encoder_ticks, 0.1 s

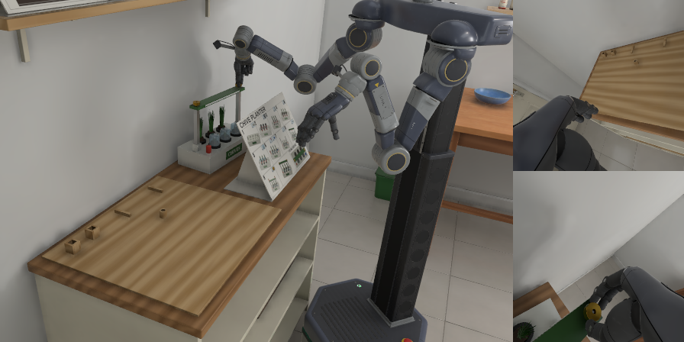R joints 56 50 -34 77 -12 -115 77, 412 -582 277, 1 0 -100, -40 -92 -1, 21, tips 15 29 124, 24 65 125, 7 63 125, -10 43 56, -22 41 51. L joints -13 26 1 126 -8 -115 6, 429 145 325, 0 0 -100, -100 0 0, 96, tips 15 12 123, 21 -106 124, 4 -106 125, -13 -107 122, -28 -104 102. Torso joints 776. Base. Camera 1070 1239 835, -34 -83 -45, -93 36 5
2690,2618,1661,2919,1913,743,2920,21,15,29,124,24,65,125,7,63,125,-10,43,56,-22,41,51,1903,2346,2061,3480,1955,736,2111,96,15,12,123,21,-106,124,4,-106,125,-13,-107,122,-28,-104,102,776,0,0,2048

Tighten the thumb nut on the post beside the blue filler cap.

2688,2619,1660,2915,1914,742,2918,5,17,36,122,23,61,124,7,60,124,-10,43,56,-21,41,51,1904,2346,2061,3479,1955,737,2111,96,15,12,123,21,-106,124,4,-106,125,-13,-107,122,-28,-104,102,776,0,0,2048
